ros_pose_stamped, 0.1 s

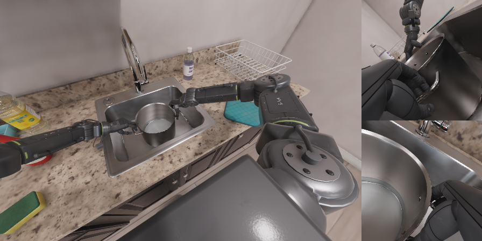R 563 -237 130, -1 26 -97, 100 5 0, 81, tips 12 -11 103, 18 89 104, 3 89 106, -11 90 102, -24 88 86. L 549 10 136, 2 -42 -91, -4 90 -42, 20, tips 12 -23 104, 20 -56 106, 5 -54 105, -8 -33 55, -18 -33 50. Camera 120 -37 673, 53 -31 -79, -50 -87 0
right_pose: {position: {x: 0.5628, y: -0.2375, z: 0.1302}, orientation: {x: -0.685, y: -0.717, z: -0.090, w: 0.096}}
right_gripper: {position: 0.0806}
right_thumb: {thumb_x: 0.0124, thumb_y: -0.0106, thumb_z: 0.1032}
right_index: {index_x: 0.0180, index_y: 0.0892, index_z: 0.1042}
right_middle: {middle_x: 0.0034, middle_y: 0.0891, middle_z: 0.1055}
right_ring: {ring_x: -0.0108, ring_y: 0.0898, ring_z: 0.1024}
right_little: {little_x: -0.0237, little_y: 0.0881, little_z: 0.0856}
left_pose: {position: {x: 0.5492, y: 0.0098, z: 0.1362}, orientation: {x: -0.024, y: 0.976, z: -0.217, w: 0.005}}
left_gripper: {position: 0.0195}
left_thumb: {thumb_x: 0.0122, thumb_y: -0.0226, thumb_z: 0.1044}
left_index: {index_x: 0.0200, index_y: -0.0557, index_z: 0.1055}
left_middle: {middle_x: 0.0049, middle_y: -0.0536, middle_z: 0.1047}
left_ring: {ring_x: -0.0085, ring_y: -0.0334, ring_z: 0.0552}
left_little: {little_x: -0.0176, little_y: -0.0330, little_z: 0.0499}

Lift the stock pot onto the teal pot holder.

right_pose: {position: {x: 0.5614, y: -0.2369, z: 0.1226}, orientation: {x: -0.685, y: -0.716, z: -0.090, w: 0.095}}
right_gripper: {position: 0.0698}
right_thumb: {thumb_x: 0.0124, thumb_y: -0.0010, thumb_z: 0.1042}
right_index: {index_x: 0.0180, index_y: 0.0795, index_z: 0.1053}
right_middle: {middle_x: 0.0034, middle_y: 0.0800, middle_z: 0.1055}
right_ring: {ring_x: -0.0108, ring_y: 0.0807, ring_z: 0.1024}
right_little: {little_x: -0.0237, little_y: 0.0810, little_z: 0.0891}
left_pose: {position: {x: 0.5486, y: 0.0063, z: 0.1312}, orientation: {x: -0.023, y: 0.976, z: -0.216, w: 0.006}}
left_gripper: {position: 0.0103}
left_thumb: {thumb_x: 0.0122, thumb_y: -0.0275, thumb_z: 0.1044}
left_index: {index_x: 0.0200, index_y: -0.0498, index_z: 0.1055}
left_middle: {middle_x: 0.0049, middle_y: -0.0499, middle_z: 0.1058}
left_ring: {ring_x: -0.0085, ring_y: -0.0334, ring_z: 0.0551}
left_little: {little_x: -0.0177, little_y: -0.0331, little_z: 0.0495}
